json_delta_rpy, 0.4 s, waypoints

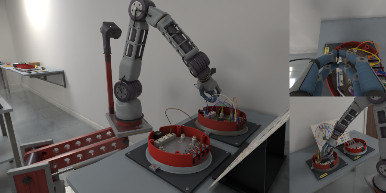R 697 -264 130, 59 25 -77, 36 -93 -2, 0, tips 18 -6 147, 18 9 146, -18 7 147, -18 -8 147. Base. Camera 23 -1037 414, 34 90 -27, 93 -36 -2

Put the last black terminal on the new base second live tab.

{"arm": {"position": {"x": -20.6, "y": -22.8, "z": 75.2}, "rotation": {"roll": 12.2, "pitch": 8.1, "yaw": -16.4}, "thumb": {"thumb_x": 0.0, "thumb_y": 25.0, "thumb_z": -15.0}, "index": {"index_x": 0.0, "index_y": -33.0, "index_z": -20.0}, "middle": {"middle_x": 0.0, "middle_y": -36.0, "middle_z": -24.0}, "ring": {"ring_x": 0.0, "ring_y": 35.0, "ring_z": -22.0}}}
